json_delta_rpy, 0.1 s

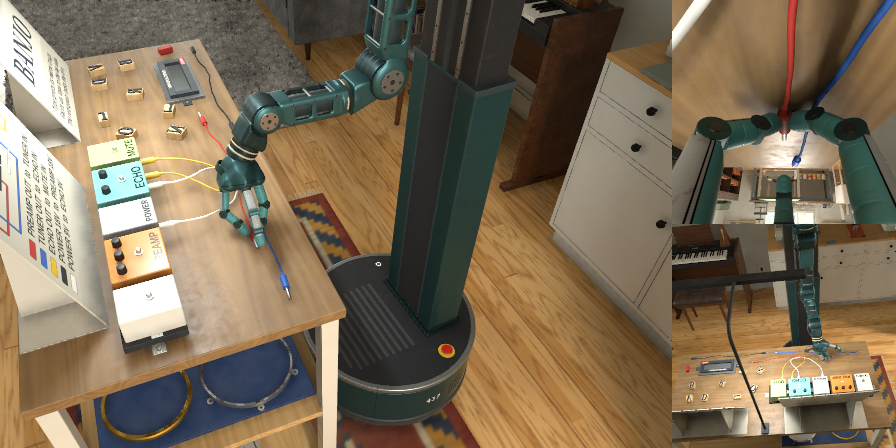R 415 68 837, 6 47 -88, -82 53 22, 54, tips 0 -11 149, 11 7 150, -71 41 152. Base. Camera 675 927 1668, -35 -65 -68, -89 46 1

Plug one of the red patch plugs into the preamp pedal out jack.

{"arm": {"position": {"x": 0.4, "y": -0.8, "z": 1.3}, "grip": 0.49}}
